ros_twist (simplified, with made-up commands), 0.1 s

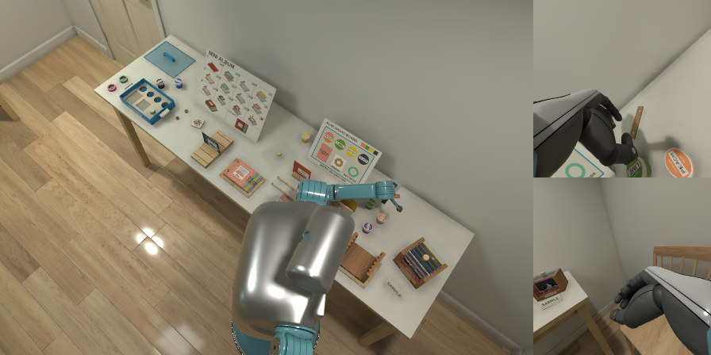R 381 -329 947, 0 81 -58, 100 0 0, 12, tips 15 33 125, 21 60 126, 5 60 125. L 391 482 908, 0 0 -100, -50 -87 0, 16, tips 17 -25 107, 17 -68 108, 7 -43 74. Base. Camera -9 -362 2438, -8 48 -87, 98 17 1

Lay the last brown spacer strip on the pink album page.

right_twist: {linear: {x: 0.000, y: 0.000, z: 0.000}, angular: {x: 0.00, y: 0.00, z: 0.00}}
right_gripper: {position: 0.012}
right_thumb: {thumb_x: 0.000, thumb_y: 0.000, thumb_z: 0.000}
right_index: {index_x: 0.000, index_y: 0.000, index_z: 0.000}
right_middle: {middle_x: 0.000, middle_y: 0.000, middle_z: 0.000}
left_twist: {linear: {x: 0.029, y: 0.059, z: -0.031}, angular: {x: -0.02, y: -0.01, z: 0.67}}
left_gripper: {position: 0.016}
left_thumb: {thumb_x: 0.000, thumb_y: 0.000, thumb_z: 0.000}
left_index: {index_x: 0.000, index_y: 0.000, index_z: 0.000}
left_middle: {middle_x: 0.000, middle_y: 0.000, middle_z: 0.000}
cmd_vel: {linear: {x: 0.000, y: 0.000}, angular: {z: 0.00}}
